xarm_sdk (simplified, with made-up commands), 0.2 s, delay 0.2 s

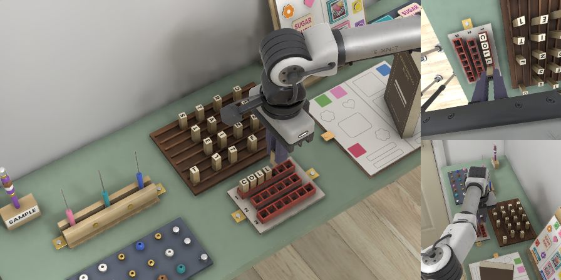R 703 35 829, 0 0 -100, 99 -16 0, 11. Camera 247 573 1769, 46 -40 -79, -67 -74 -2
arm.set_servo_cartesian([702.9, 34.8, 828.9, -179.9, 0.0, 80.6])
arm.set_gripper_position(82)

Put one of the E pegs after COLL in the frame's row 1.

arm.set_servo_cartesian([703.4, 35.9, 804.6, -179.9, -0.1, 80.7])
arm.set_gripper_position(51)
